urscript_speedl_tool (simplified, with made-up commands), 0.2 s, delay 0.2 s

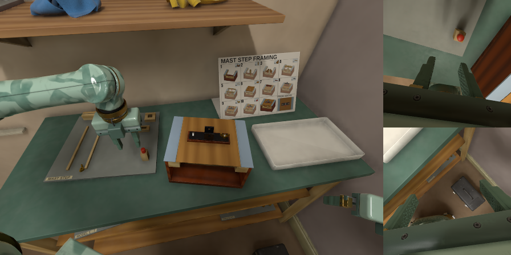R 412 447 145, 14 91 40, 94 1 -34, 110. L -191 402 318, 1 100 0, 99 -1 16, 42. Base. Head 20 46. Camera 550, 0 72 69, 100 0 0

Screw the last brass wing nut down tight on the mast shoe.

right: speedl(in_tool([0.000, 0.000, 0.000, 0.00, 0.00, 0.00]), a=5)
right: rq_move(0)
left: speedl(in_tool([0.092, -0.202, 0.077, -0.02, 0.00, -1.49]), a=5)
left: rq_move(157)
set_base([0.000, 0.000, 0.00])
set_head([0.00, 0.00])
